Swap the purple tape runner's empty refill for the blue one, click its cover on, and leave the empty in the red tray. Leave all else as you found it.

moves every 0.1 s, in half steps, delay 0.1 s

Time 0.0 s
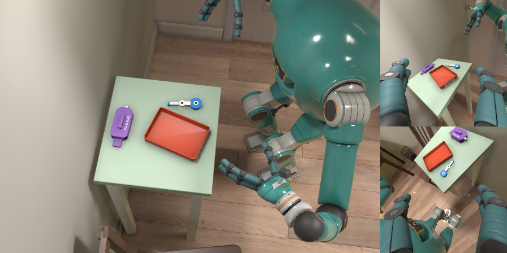C564 R528761465476575438435535567126t500425646i512574647m488574647e540737574 L543761357443513581580531551126t500575645i512426647m488426647e612816330

hold
B501501499
B502505496
B503510492
B505515488
B508519484
B510523480
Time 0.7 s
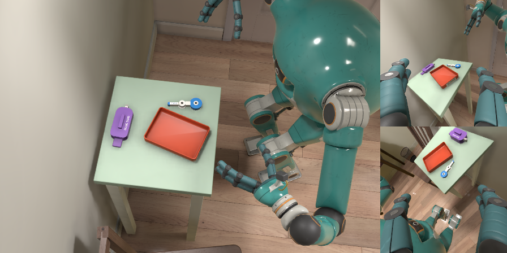C564 R528761463475575438436535569126t500425646i512574647m488574647e542737571 L540761355445513582581532550126t500575645i512426647m488426647e609816327

B511527477
B512530475
B513532472
B514534471
B515536470
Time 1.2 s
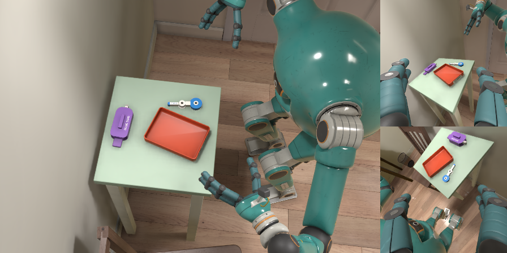C564 R527761454469575441444535575126t500425646i512574647m488574647e553737559 L528761345453513587586532541126t500575645i512426647m488426647e592816308

B515536469
B515536469
B514535470
B514534471
B513532472
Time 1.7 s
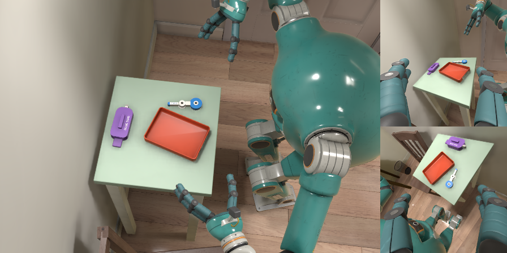C564 R525761445463575445452535580126t500425646i512574647m488574647e562737547 L515761336463513592589531532126t500575645i512426647m488426647e577816294

B512530475
B510526478
B509522481
B508519484
B506515488
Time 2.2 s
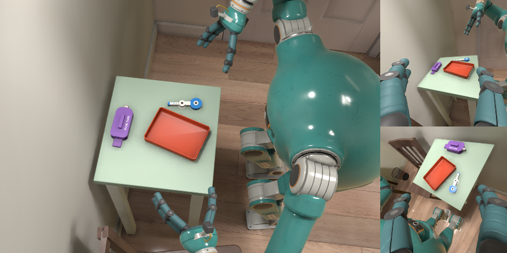C564 R523761436458575449459535584126t500425646i512574647m488574647e569737536 L503761329471513595592531523126t500575645i512426647m488426647e560816282

B504510492
B501505496
hold
hold
hold
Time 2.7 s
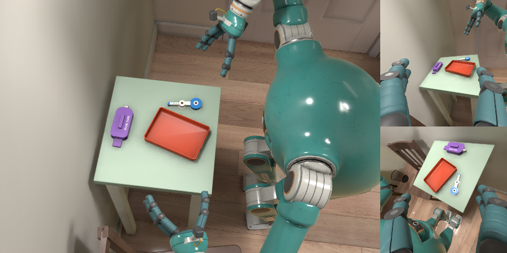C564 R522761434457575450462535585126t500425646i512574647m488574647e570737532 L499761327474513596593531521126t500575645i512426647m488426647e555816279

hold
Le507496495
Le527482476
Le548468458
L501500497e554458453
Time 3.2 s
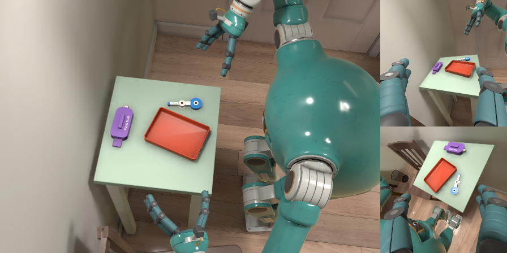C564 R522761434457575450462535585126t500425646i512574647m488574647e570737532 L499761327474513596593531521126t500575645i512426647m488426647e561813274

Le553452456
Le551448461
Le548446465
Le545444468
L501500497e540442472
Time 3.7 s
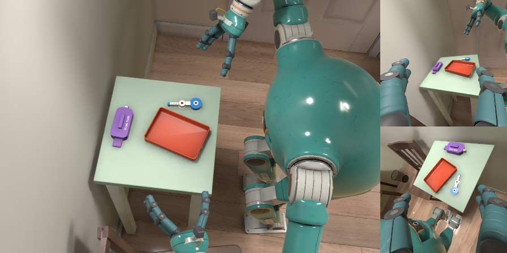C564 R522761434457575450462535585126t500425646i512574647m488574647e570737532 L499761327474513596593531521126t500575645i512426647m488426647e572801265

Le536444478
L500500500e524458485
hold
L500502500500498500500
L500500500
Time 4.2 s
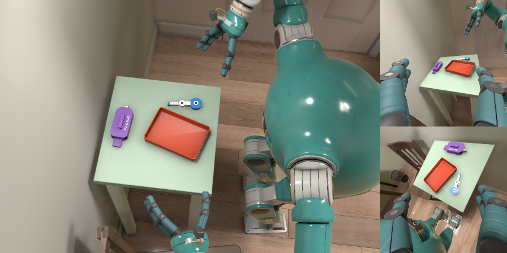C564 R522761434457575450462535585126t500425646i512574647m488574647e570737532 L499761327474513596593531521126t500575645i512426647m488426647e579789260

hold
Rt500502500i500498500m500498500 Lt500497500i500503500m500503500
R497506508494496500500t500511500i500489500m500489500 L494502507503502501500t500489500i500511500m500511500e489512505
R492512516487492499500t500512500i500488500m500488500 L486506519507502501500t500488500i500512500m500512500e476528510
R486520528478488500500t500511500i500489500m500489500 L476512532509502501500t500489500i500511500m500511500e462544518
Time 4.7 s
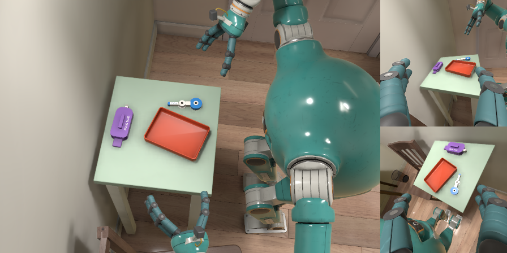C564 R522761435457574448461537584125t500428646i512570647m488570647e570739533 L499761328474512596592532521125t500571646i512430647m488430647e579790260

R482524536472484501500t500508499i500491499m500491499 L470516543510502498500t500492500i500511500m500511500e450554525
R479528537470480502500t500506500i500496500m500496500 L464516550508502499500t500494500i500511500m500511500e443552530
R474530535470478502500t500505500i500496500m500496500 L459518552504502498500t500495500i500511500m500511500e438546533
R467530529473476503500t500499501i500497500m500497500 L459520552501502497500t500494500i500511500m500511500e444524526
R460532523476474506500t500496500i500499500m500499500 L458520550497502497500t500493500i500511500m500511500
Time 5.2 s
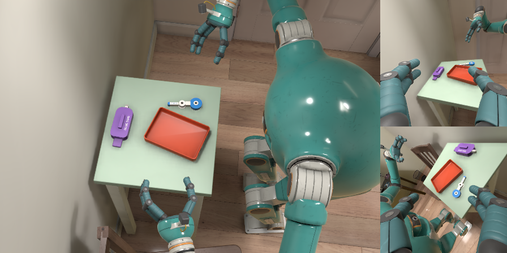C564 R516769444469555423447557562097t500443646i512557647m488557647e573778539 L489765341476505597593529521091t500557646i512449647m488449647e562804269

R448534511485472511500t500499500i500499500m500499500 L457520548492502497500t500492500i500511500m500511500
R438534496495470513500t500512500i500492500m500492500 L457522548490500498500t500492500i500511500m500511500
R435530480505472513500t500502500i500499500m500499500e432482487 L460522545488498497500t500491500i500512500m500512500
R438524467514478513500t500508500i500494500m500494500e419466482 L463520542487500495500t500491500i500512500m500512500
R444518461521482515500t500497499i500504500m500504500e414470476 L466520538485500495500t500491500i500512500m500512500
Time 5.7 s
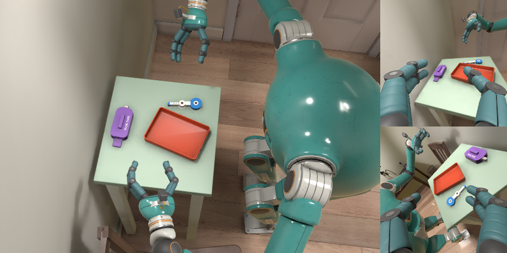C564 R502776444485547413429556542088t500447646i512551647m488551647e563783536 L478771352477513597594528518067t500547646i512463647m488463647e552800271

R447514457525484513500e400490459 L466524538485498495500t500491500i500513500m500513500
R449514452528486510500e397498450 L465524541483498496500t500489500i500513500m500513500
R450514447530488509500 L461528542481500495500t500488500i500508500m500508500
R449512446532488510500 L460530543481500495500t500487499i500506499m500506499
R448512444532488510500 L462532544481498495500t500487499i500504499m500504499
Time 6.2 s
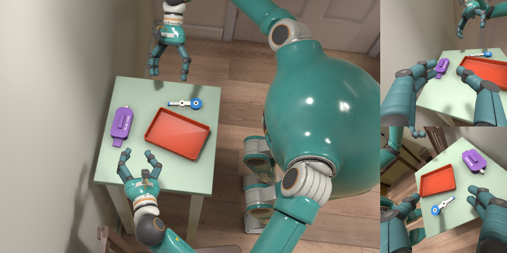C564 R488782431493565424417538541094t500444645i512555647m488555647e537779524 L468778363478528593596526514035t500532646i512481647m488481647e539793274

R449514441532486510500 L462534544480498493500t500495499i500502499m500502499
R452516442534486509500 L461536542480498493500t500495498i500507498m500507498
R450518443534488508500e432462416 L463538542481498495500t500497500i500501500m500501500
R450520443532486508500e442464414 L465538541481498495500t500496501
R450524443532484508500e447468405 L467538540483500496500i500498501m500498501
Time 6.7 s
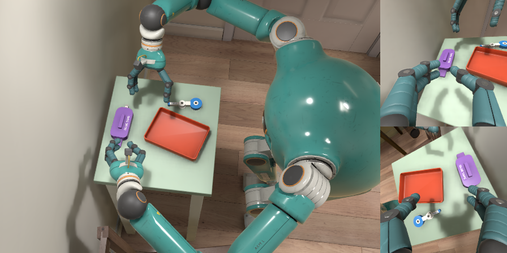C564 R473787414496587450409517537094t500444645i512555647m488555647e510770497 L456789376480548585597522511017t500520645i512486646m488486646e523789286

R448530444531484507500 L470538537485500495500t500499500i500500501m500500501
R444536445531482507500 L472536531488498497500t500492497i500506498m500506498
R448538453526480506500 L478530525492498497500t500498500i500499500m500499500
R455538460520482507500 L484524520495500498500i500499500m500499500
R465532474511486506500 L487516516495500498500
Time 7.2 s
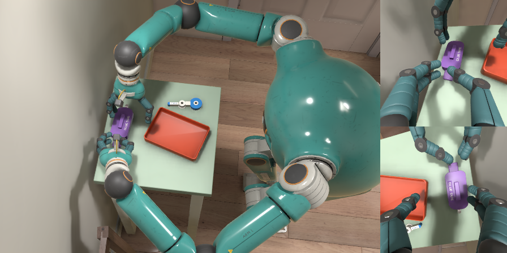C564 R460796402497596474403504525094t500444645i512555647m488555647e502765475 L449798384481557580598520509010t500514644i512488645m488488645e516789294

R476522484506490504500 L492512512
R489512494 L496506506
R497504497
hold
hold
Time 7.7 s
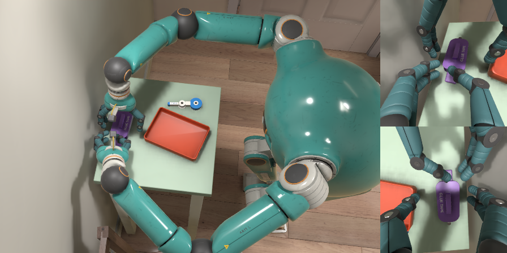C564 R454801398497598479401500517094t500444645i512555647m488555647e501764466 L447801386482559578598519509014t500516646i512485646m488485646e514789297

R498508501500498500500t500508500i500496500m500496500 L498500496
R496516502 L497504493
R498524501t500506500i500496500m500496500 L498512494
R500528500t500501500i500496500m500496500 L499520498
R500524500i500496500m500496500 L501522502
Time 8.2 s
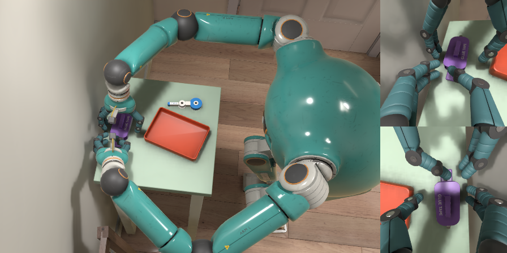C564 R454805398497598480401500516084t500451645i512551647m488552647e501766467 L447802385482559578598519509014t500516646i512485646m488485646e515789297

R500518500i500496500m500496500 L502518504
R500512500t500502500i500495500m500495500 L502514504
R500506500t500503500i500495500m500495500 L501514502
Rt500503500i500495500m500495500 L500516500
Rt500503500i500495500m500495500 L500516500
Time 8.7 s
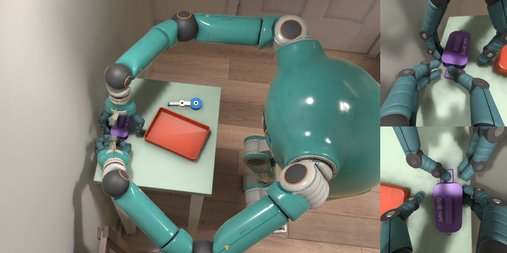C564 R454809398497598479401500516076t500452645i512545647m488545647e501769467 L447807386482559579598519509014t500516646i512485646m488485646e515792297

Rt500503500i500495500m500495500 L499514498
Rt500503500i500500499m500500499 L499516498
Rt500503500i500501500m500501500 L497516499497498499500t500502500
Rt500505500i500501500m500501500 L497518499t500502501
Rt500505500 Lt500503501
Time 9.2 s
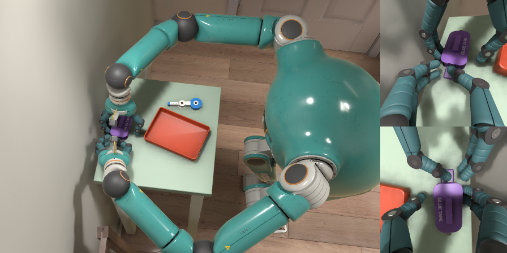C564 R454808398497598479401500516071t500457645i512544647m488544647e501769467 L447807386481559579598519509013t500515644i512485646m488485646e516793297

Rt500505500 L497520499
Rt500505500 L497522499
Rt500505500 Lt500503502
Rt500505500 L497524497t500504502
Rt500505500
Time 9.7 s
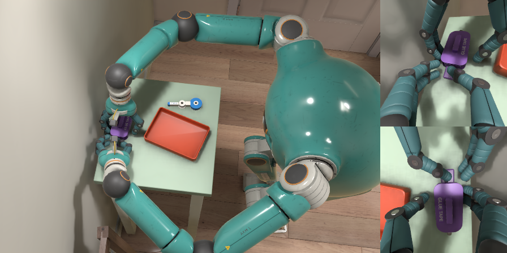C564 R454808398497598479401500516064t500463646i512545647m488544647e501769467 L447807386481558579598519509013t500515644i512485646m488485646e516793297

Rt500505500 L497526499t500504502
Rt500505500 Lt500505502
Rt500505500 Lt500505503
Rt500505500
Rt500505500
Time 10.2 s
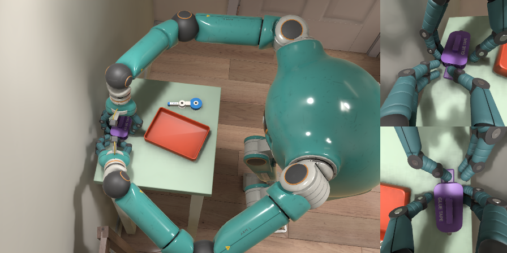C564 R454808398497598479401500516057t500471646i512545647m488544647e501769467 L447807386481558579598519509013t500515645i512485646m488485646e516793297

Rt500505500 L497526499t500506503
R496502500t500505500
Rt500501500
Rt500509498i500493500m500493500 Lt500507502
Rt500517494i500486499m500486499
R496504502t500523491i500481498m500481498
Lt500507503
R496502502t500524490i500481497m500481497
Lt500508503
hold
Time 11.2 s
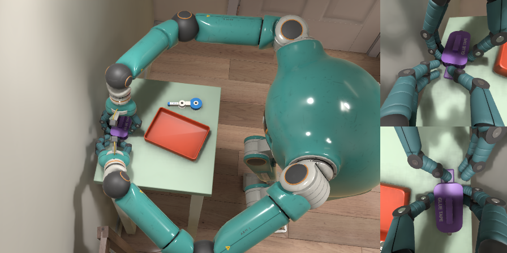C564 R454808398497598479401500516049t500476645i512542647m488542647e501769467 L447807386481558579598519510014t500516645i512485646m488485646e516793297

Rt500523491
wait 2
L500538500t500508503
R496500502 L500550500
R496494500 L499552498
R496488500 L497550499493500499500t500510503
R496486500 Lt500511504
R496488502
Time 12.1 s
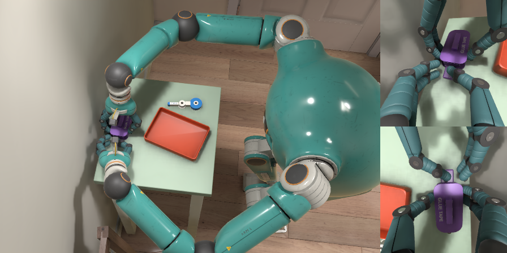C564 R454807398496598479401500516049t500476645i512542647m488542647e501768467 L447807386481557580598519510012t500514644i512485646m488485646e516794297

R496486500 Lt500512504
R496482500 Lt500512505
R496474506 Lt500513505
R497466514501500502500 L495546498
R500468530498502510500 L488528498t500513505
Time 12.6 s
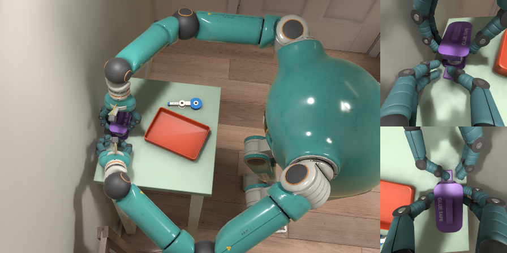C564 R454800399496598479401500516049t500476645i512542647m488542647e501764468 L447807386481557580598519510013t500515644i512485646m488485646e516794297

R503476549493504518500 L482506499491500499500
R507482562491506525500 L481480506489504500500
R510484570491506530500 L486456513488508503500
R513482573491506530500 L496454521485516506500t500497499
R514482574491506530500 L508472525481524506500t500491497
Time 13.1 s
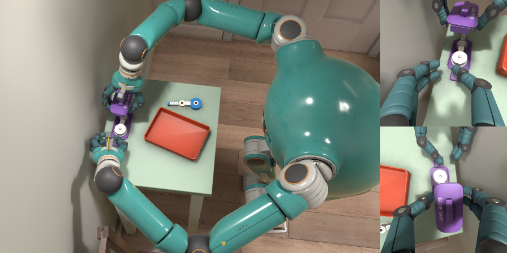C564 R455794412477594475404482521049t500476645i512542647m488542647e506764487 L444802387484562577598519505025t500527649i512485646m488485646e512788301

R511484567492504527500 L515488531478526505500
R510488554493504520500 L518494532476526506500t500493497
R507492538495504515500 L520498533476526506500
R505494526498502510500 L518500533477526507500t500498499
R503498512 L518504533480528509500
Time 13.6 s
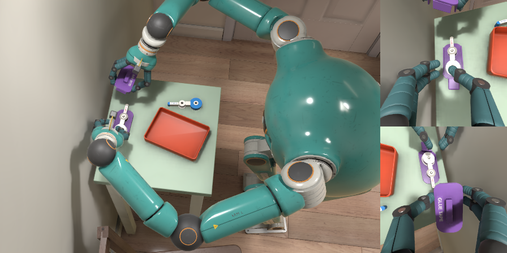C564 R458790429454584470412461528049t500476645i512542647m488542647e519766509 L449798396498577564594522475015t500517645i512485646m488485646e503777315

L519506531480526509500
R500502500500500500500 L518506527482522510500
R500500500 L515504524486520508500
L510504518489514505500
L506504510493510503500
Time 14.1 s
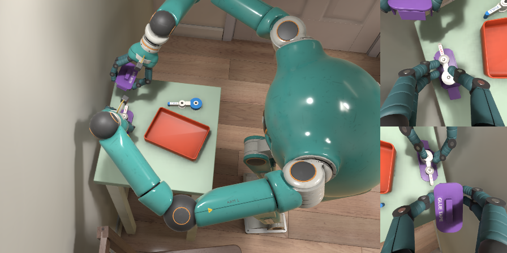C564 R458790430453583470412461528049t500476645i512542647m488542647e519766510 L453800402504586551585524453015t500517645i512485646m488485646e500774323

hold
L501500502498500501500
hold
hold
hold
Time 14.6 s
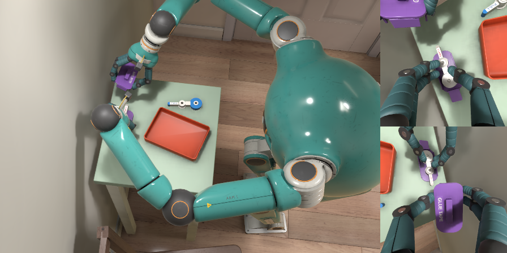C564 R458789430453583470412461528049t500476645i512542647m488542647e519766510 L454800404505588547583523449015t500517645i512485646m488485646e500772325

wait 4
Lt500501500i500490500m500499500
hold
Li500490500
Li500490500
hold
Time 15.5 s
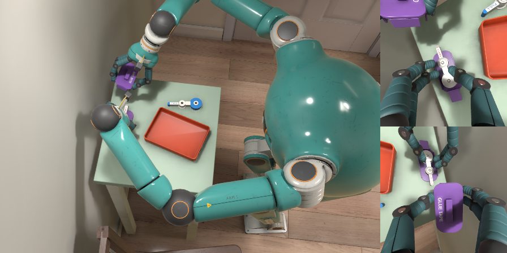C564 R458789430453583470412461528049t500476645i512542647m488542647e519766510 L454800404505588547583523449021t500517645i512476646m488484646e500772325

hold
hold
hold
hold
L499514503
L500530504
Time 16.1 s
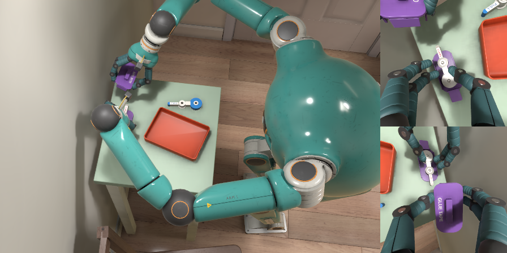C564 R458789430453583470412461528049t500476645i512542647m488542647e519766510 L454801404505588547583523449024t500517645i512469646m488484646e500773325

L500534504
L501526502
L500516500
L500504500
hold
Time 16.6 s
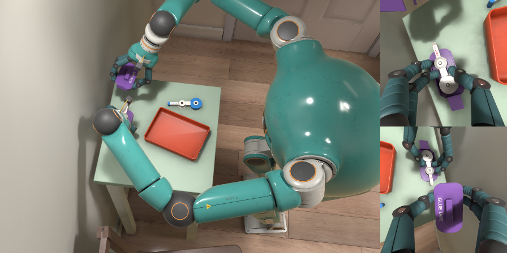C564 R458789430453583470412461528049t500476645i512542647m488542647e519766510 L454807404505588547583523449024t500517645i512469646m488484646e500776325

hold
L500500500t500495500m500508500
hold
hold
Lt500497500m500506500
Lt500495500m500508499
Lt500494499m500510498
Lt500492498m500512496
Lt500492497m500513495
Lt500491496m500514494
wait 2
L500478500
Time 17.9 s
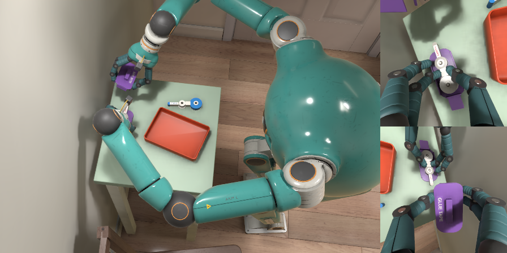C564 R458789430453583470412461528049t500476645i512542647m488542647e519766510 L454807404505588547583523449016t500513646i512469646m488490648e500776325

L502456499
L510446498500496500500
L520454496500492500500
L526470494500482500500
L528486495500470500500
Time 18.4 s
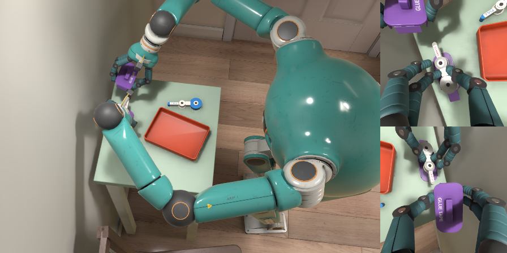C564 R458789430453583470412461528049t500476645i512542647m488542647e519766510 L456797404503588547584523452016t500513646i512469646m488490648e500771324

L532492493500464500500
L538494493502462499500
L540494492502462499500
L542494491499464498500
L543494493499464498500
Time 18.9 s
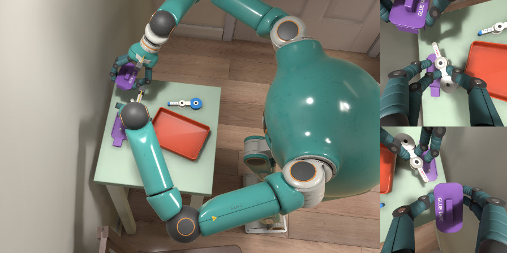C564 R458789430453583470412461528049t500476645i512542647m488542647e519766510 L466794402486588546596523485016t500513646i512469646m488490648e504771312

L544494492500462500500
L544496490500462500500
L542498491499462498500
L543502493499462498500
L543502493499462498500
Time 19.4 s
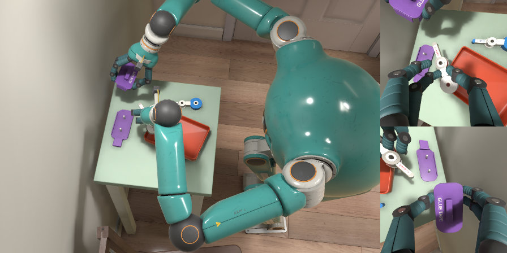C564 R458789430453583470412461528049t500476645i512542647m488542647e519766510 L478793399471588538595523519016t500513646i512469646m488490648e505768309

L543504493499462498500
L544504492500462500500
L544506492500462500500
L543506493499462498500
L539504494499462498500e489478526
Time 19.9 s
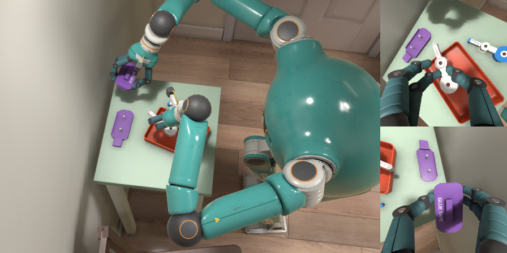C564 R458789430453583470412461528049t500476645i512542647m488542647e519766510 L489795397460588525582523552016t500513646i512469646m488490648e503766313

L534504494500464500500e493458525
L526504495500466500500e495452524
L520504496499470498500e497456523
L521508498499482498500e497478519
L522512495e499498507
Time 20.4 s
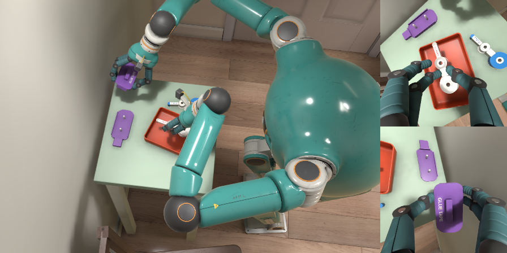C564 R458789430453583470412461528049t500476645i512542647m488542647e519766509 L496796396454588512564523573016t500513646i512469646m488490648e502757318

L514510496e499502498
L504504498e500502500
hold
hold
L500514500
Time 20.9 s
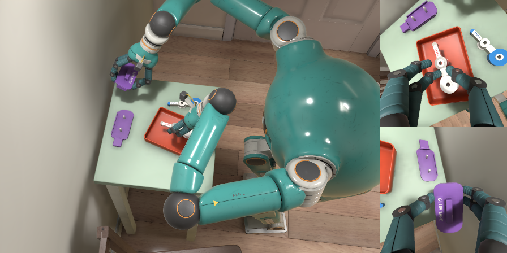C564 R458790430453583470412461528049t500476645i512542647m488542647e519766510 L499798395454588511562523575016t500513646i512469646m488490648e501757319

L499530498
L499532498
L499528498
L502524499
L502520499
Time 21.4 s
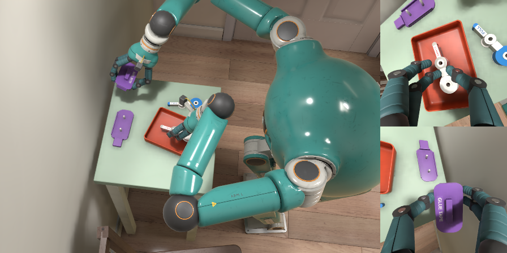C564 R458789430453583470412461528049t500476645i512542647m488542647e519766510 L499804395454588511562523575016t500513646i512469646m488490648e501761319

L500512500
hold
L500500500
hold
Lt500500499m500502499
L500498500t500500499m500501500
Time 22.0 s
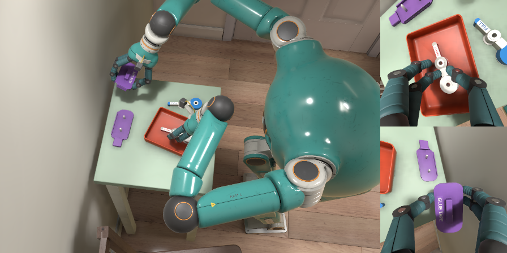C564 R458789430453583470412461528049t500476645i512542647m488542647e519766510 L499807395454588511562523575016t500513646i512469646m488490648e501763318

L500494500t500501500i500499500m500499500
L500478500t500501500i500497500m500498500
L499462503501498502500t500502500i500496500m500497499
L503454516502494504500t500504500i500495500m500496499e497458525
L508454534502490504500t500512500i500492500m500485499e496432547
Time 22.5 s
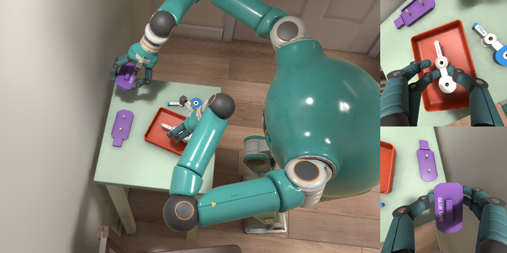C564 R458789430453583470412461528049t500476645i512542647m488542647e519766510 L499802395454588511562523575021t500515646i512467646m488487648e501760319

L514468559501482508500t500510500i500495500m500487499e498416583
L519486581503474512500i500499500m500490499e504414618
L521498591502472514500i500504500m500497499e514426637
L519508587502472514500i500506500e524446635
L515514572501476513500i500507500e522476610
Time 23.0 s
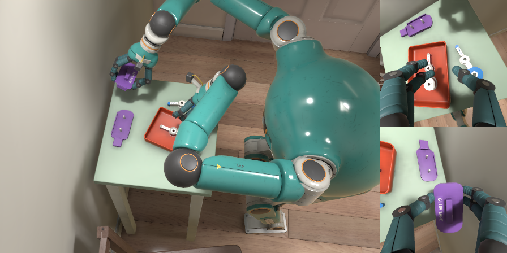C564 R458790430453583470412461528049t500476645i512542647m488542647e519766510 L503796414443582501542527587040t500526646i512464646m488475647e503737352

L511518552501484508500i500507500e523486581
L505524528502492504500i500507500e516486543
L502524510i500506500e507494517
L501516502
hold
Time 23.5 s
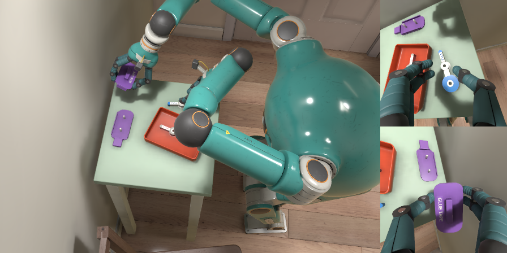C564 R458789430453583470412461528049t500476645i512542647m488542647e519766510 L505801424439579495530529591036t500526646i512472646m488475646e507735363

hold
Li500501500
L499502498t500495499i500504500m500504500
L499516498t500494499m500505500
L497530499i500504500
L497534499t500495500i500504500m500505500
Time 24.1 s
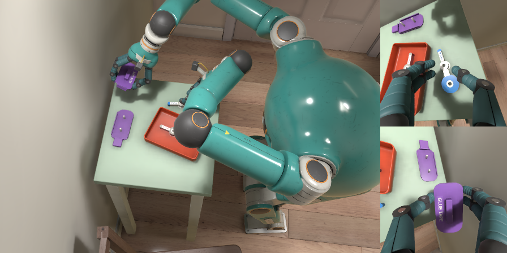C564 R458789430453583470412461528049t500476645i512542647m488542647e519766510 L505803424439579496531528591029t500523645i512477646m488477646e506736363

L500530500t500496500i500504500m500505500
L502518499i500504500
Li500501500m500501500
Lt500494498i500505498m500505498
R500500500 Lt500489496i500509497m500509497
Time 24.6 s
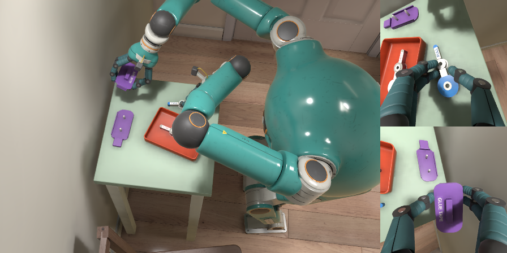C564 R458789430453583470412461528049t500476645i512542647m488542647e519766510 L505808424439579496531528591018t500517645i512482646m488483646e506740365

Lt500503501i500494501m500507501
Lt500499502m500507501
Lt500499504m500507501
Lt500494503m500507501
Lt500493502m500508500
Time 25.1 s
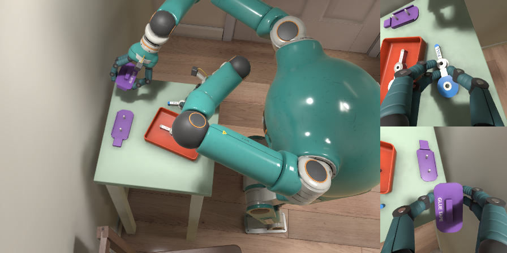C564 R458789430453583470412461528049t500476645i512542647m488542647e519766510 L505808424439579496531528591014t500514646i512478647m488489647e506740365

R500500500 Lt500493500m500511498
Lt500495497m500514494
Lt500499497m500513495
Lt500506498
Lt500507497
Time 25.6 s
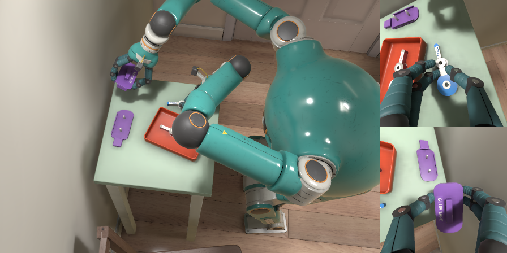C564 R458789430453583470412461528049t500476645i512542647m488542647e519766510 L505808424439579496531528591013t500512647i512476647m488489649e506739365

Lt500507497
Lt500501496
hold
Lt500492502m500497499
Lt500494503m500493499
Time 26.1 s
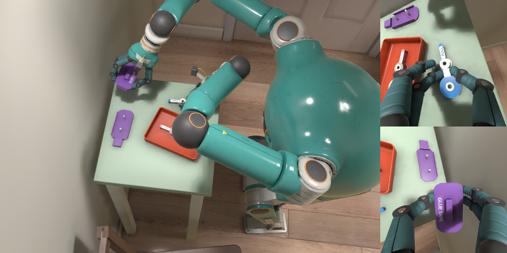C564 R458789430453583470412461528049t500476645i512542647m488542647e519766510 L505808424439579496531528591017t500520643i512476647m488495647e506739364

hold
Lm500495499
Lt500499501m500502497
Lm500509496
Lm500513496
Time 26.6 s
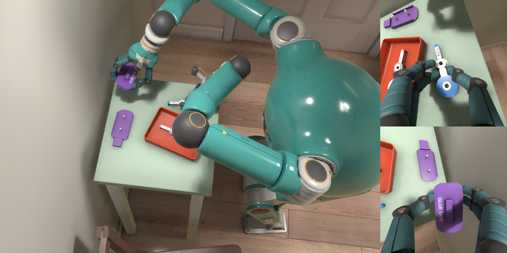C564 R458789430453583470412461528049t500476645i512542647m488542647e519766510 L505808424439579496531528591015t500514646i512476647m488487646e506739365

Lm500510498
Lm500508499
Lm500508500
Lm500509499
Lm500511497
